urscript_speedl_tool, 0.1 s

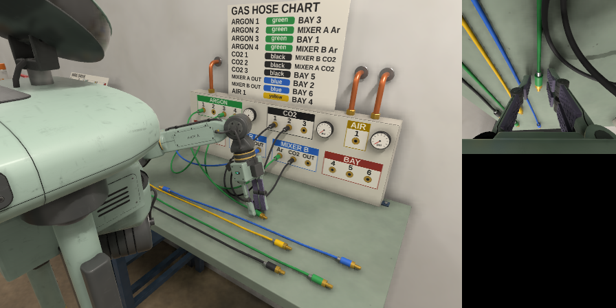R 72 490 709, 22 95 -22, 71 0 70, 30. Base. Camera 519, 0 41 91, 100 1 0

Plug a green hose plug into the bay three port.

speedl(in_tool([0.001, 0.008, 0.012, 0.00, 0.00, 0.00]), a=5)
rq_move(192)
set_base([0.000, 0.000, 0.00])
